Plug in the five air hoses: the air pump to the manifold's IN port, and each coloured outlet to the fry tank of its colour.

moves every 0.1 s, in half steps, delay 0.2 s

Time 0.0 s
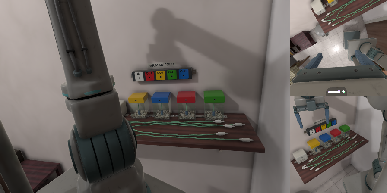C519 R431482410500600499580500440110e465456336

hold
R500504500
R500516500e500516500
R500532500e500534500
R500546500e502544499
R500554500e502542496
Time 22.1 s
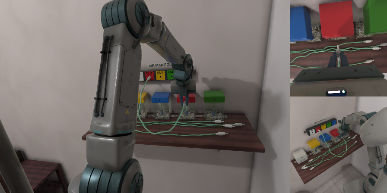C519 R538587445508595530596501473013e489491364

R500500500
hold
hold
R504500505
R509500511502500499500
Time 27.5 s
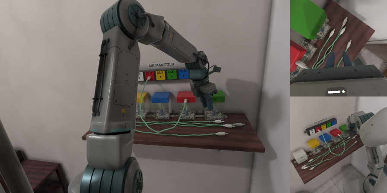C519 R561587426526596510536500407025e487492367

R528524474502536496500
R527528473502536496500
R525532474499536496500
R520538481499530496500
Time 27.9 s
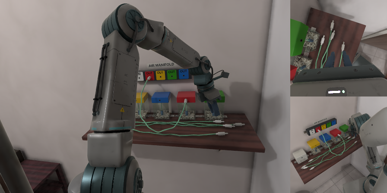C519 R568593420531595502509500400025e485495373

R517544486500522497500
R510538490502512499500
R502530496
R500516500
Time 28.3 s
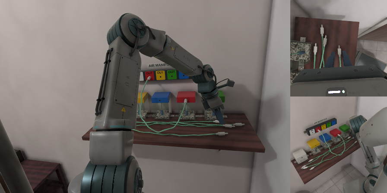C519 R572601416533594496489499401025e486500380

R500506500
hold
hold
hold
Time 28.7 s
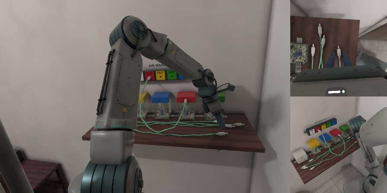C519 R572604415533594496488500401025e487501381

R500510500
R500520500
R498534501499500498500
R497542500
R497540500
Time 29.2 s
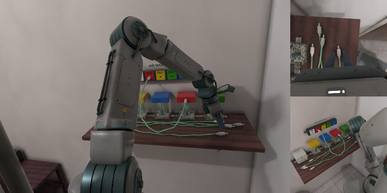C519 R572606416533594496488500401025e488502382

R502534499
R502524499
R500514500
R500506500
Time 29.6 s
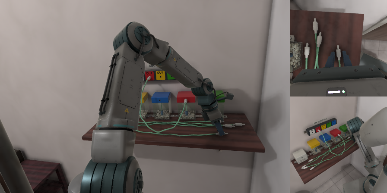C519 R571614415534594495488499401025e489505386

hold
R500502500498500501475
hold
R499502498500500500500
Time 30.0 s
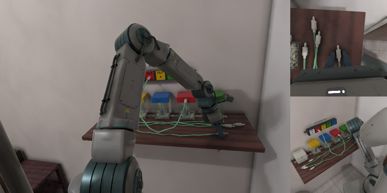C519 R571616416534594495488499401025e490506387

hold
hold
hold
R497490503
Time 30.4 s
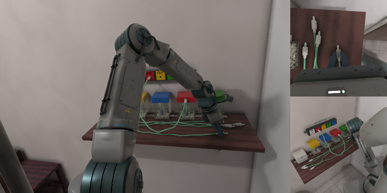C519 R571616416534594496488499401013e490506387

R492474506
R489444515
R484420518500498500500
R481412521498492501500
R481414521500484503500
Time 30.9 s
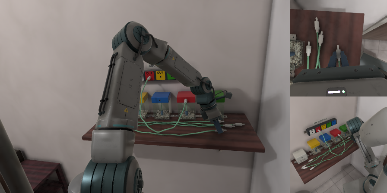C519 R570610417534594495488499401013e487504385

R485420520500474503500
R484424518500466503500
R484428518499464506500
R483428520499464506500
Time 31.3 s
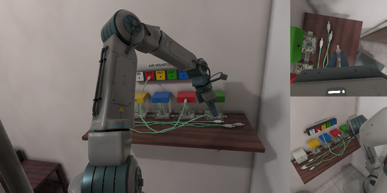C519 R566592422533594499500499400013e483497376

R481430521498464504500
R478430523498464504500
R476432525499464506500
R476432525501464504500
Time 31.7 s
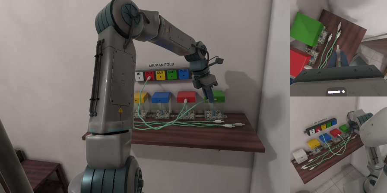C519 R562576426529596507527499404013e483491366

R473434527500464503500
R470436530500464503500
R469438531501464502500
R467440532503464497500
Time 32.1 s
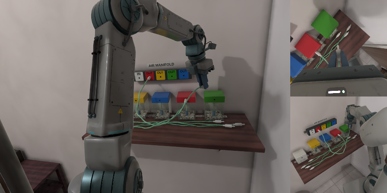C519 R557561432523596514552500415013e484489361

R462444536505464496500
R460452543503464497500
R462470552504464499500
R463494559504464499500
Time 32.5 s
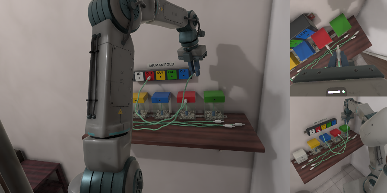C519 R550549439519596521573500432013e483487358

R470522558503464497500
R479542553503464497500
R487550544503468497500
R492548535504474499500
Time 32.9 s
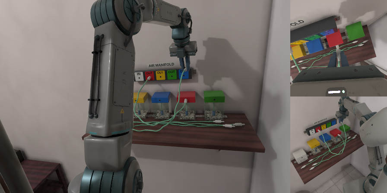C519 R542547451514595528589501454013e484489362

R495538522503484500500
R496524514500494500500
R498512507
hold
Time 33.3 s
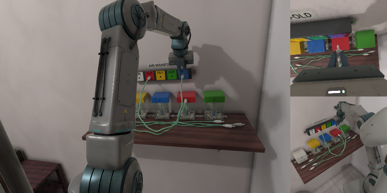C519 R540557459509594533596501472013e486492366

hold
R500500500
hold
R500500500
hold
R504498505
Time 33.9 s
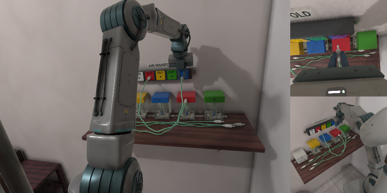C519 R540558460509594532596501473013e487492367

R509498511
R510500518e501512523
R509502521
R505500519
R506500513
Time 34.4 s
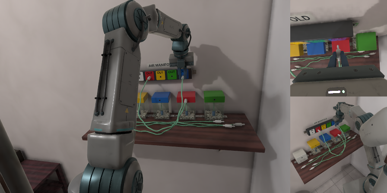C519 R541558462508594532596501472013e487494370

R505498512
R503498513
R504500515
R505500519502500499500
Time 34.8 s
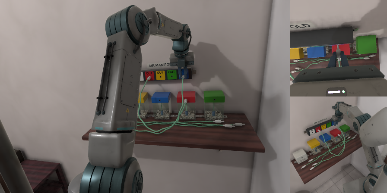C519 R542558466509594532596501473013e488496373

R506500523504500499500
R507500528507500496500
R508502532
R508502532509500498500
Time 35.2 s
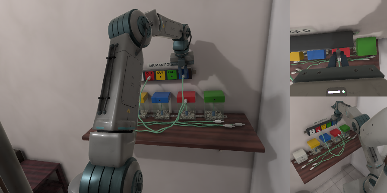C519 R543558468508594532596501472013e489498376

R507502530
hold
R509502529509502495500
hold
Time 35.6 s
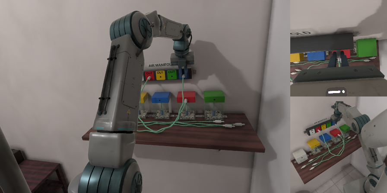C519 R543558469508594533596501473013e490499377

R507502530
R509502529
R505500522506502498500
R503500513
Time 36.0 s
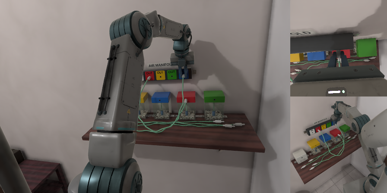C519 R543558469509594533596501473013e490499377

R501500504502502499500
R499500498500500500500
R499500498500500500500
hold
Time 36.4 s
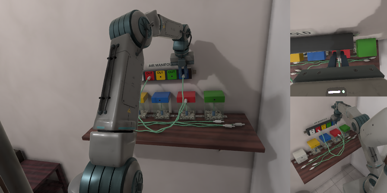C519 R543558469509594532596500473013e489498376

hold
R499500498500500500512
hold
hold
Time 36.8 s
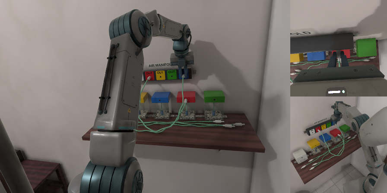C519 R543558469509594533596500472013e489498376

R500498500
hold
hold
hold
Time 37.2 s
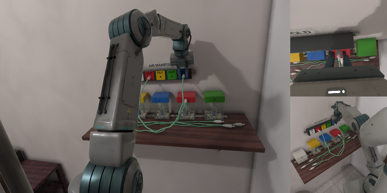C519 R543558468509594533596500472025e489498376

R498486491
R491470479500498500500
R468456461498490501500
R442454452497480500500
R418474451497472500500
